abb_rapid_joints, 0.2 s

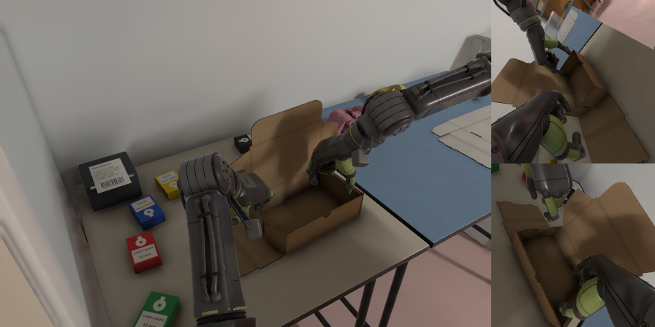R joints 100 19 -103 97 66 -65 57, 518 5 88, 0 -15 -99, 89 45 -7, 40, tips 15 10 125, 15 84 126, 6 44 74, -10 40 66, -21 39 60. L joints 47 37 -25 92 75 -85 -60, 547 210 80, 32 2 -95, -11 99 -2, 27, tips 17 -18 107, 16 -76 108, 7 -43 74, -10 -39 67, -21 -39 59. Torso joints 285. Base. Camera 70 495 616, 69 -42 -59, -54 -84 -3
T_ROB_R: MoveAbsJ [100.2,18.7,-103.2,96.8,66.2,-64.9,57.1], vmax, fine, tool0;
T_ROB_R: g_MoveTo 39.5;
T_ROB_R: Set_thumb [14.8,9.5,124.7];
T_ROB_R: Set_index [15.3,84.2,125.5];
T_ROB_R: Set_middle [6.4,44.0,74.4];
T_ROB_R: Set_ring [-10.0,40.0,65.8];
T_ROB_R: Set_little [-21.2,39.0,59.8];
T_ROB_L: MoveAbsJ [47.1,36.7,-24.7,91.6,75.4,-85.2,-60.0], vmax, fine, tool0;
T_ROB_L: g_MoveTo 26.6;
T_ROB_L: Set_thumb [16.5,-18.0,106.8];
T_ROB_L: Set_index [16.1,-75.8,107.7];
T_ROB_L: Set_middle [6.6,-43.3,74.4];
T_ROB_L: Set_ring [-10.1,-39.2,67.1];
T_ROB_L: Set_little [-21.2,-39.3,59.3];
Set_torso [285.3];
Set_base [0.0,0.0,0.0];

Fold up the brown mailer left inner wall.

T_ROB_R: MoveAbsJ [97.5,21.9,-101.4,96.4,65.3,-57.6,53.6], vmax, fine, tool0;
T_ROB_R: g_MoveTo 47.9;
T_ROB_R: Set_thumb [14.8,2.5,124.7];
T_ROB_R: Set_index [15.3,91.2,125.5];
T_ROB_R: Set_middle [6.4,44.0,74.5];
T_ROB_R: Set_ring [-10.1,40.1,65.9];
T_ROB_R: Set_little [-20.7,38.7,59.9];
T_ROB_L: MoveAbsJ [50.5,36.8,-24.1,80.5,80.7,-90.7,-62.0], vmax, fine, tool0;
T_ROB_L: g_MoveTo 32.3;
T_ROB_L: Set_thumb [15.4,-14.1,107.9];
T_ROB_L: Set_index [15.2,-79.7,108.7];
T_ROB_L: Set_middle [6.6,-43.2,74.4];
T_ROB_L: Set_ring [-10.1,-40.2,66.5];
T_ROB_L: Set_little [-20.7,-38.4,58.7];
Set_base [0.0,-0.1,0.0];
